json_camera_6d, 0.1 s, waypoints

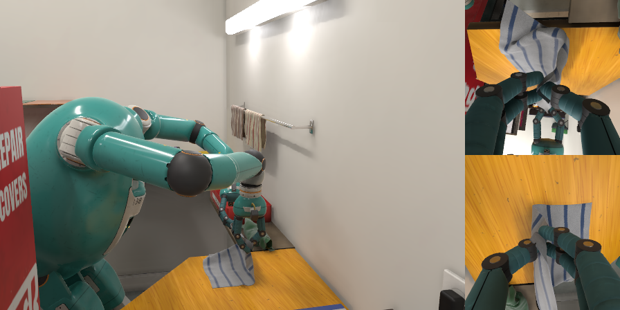R 43 249 1228, -3 97 23, -98 1 -18, 0, tips 0 -4 146, 12 4 147, -12 5 147. L 2 220 1444, 0 81 -59, 100 4 6, 0, tips 0 6 143, 12 -7 145, -12 -6 144. Base. Camera 1276, 0 -98 -18
{"right": {"position": [0.043, 0.249, 1.228], "rotation": [0.175, 0.229, -0.958, -0.984, 0.009, -0.177], "gripper": 0.000, "thumb": [0.000, -0.004, 0.146], "index": [0.012, 0.004, 0.147], "middle": [-0.012, 0.005, 0.147]}, "left": {"position": [0.002, 0.220, 1.444], "rotation": [-0.074, 0.589, 0.805, 0.997, 0.044, 0.059], "gripper": 0.000, "thumb": [0.000, 0.006, 0.143], "index": [0.012, -0.007, 0.145], "middle": [-0.012, -0.006, 0.144]}, "base": [0.000, 0.000, 0.000]}

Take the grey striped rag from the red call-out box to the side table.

{"right": {"position": [0.039, 0.253, 1.228], "rotation": [0.175, 0.232, -0.957, -0.985, 0.042, -0.170], "gripper": 0.000, "thumb": [0.000, 0.018, 0.133], "index": [0.012, -0.015, 0.138], "middle": [-0.012, -0.011, 0.138]}, "left": {"position": [-0.003, 0.223, 1.444], "rotation": [-0.055, 0.545, 0.837, 0.998, 0.015, 0.056], "gripper": 0.001, "thumb": [0.000, -0.009, 0.135], "index": [0.012, 0.004, 0.139], "middle": [-0.012, 0.005, 0.139]}, "base": [0.000, 0.000, 0.000]}
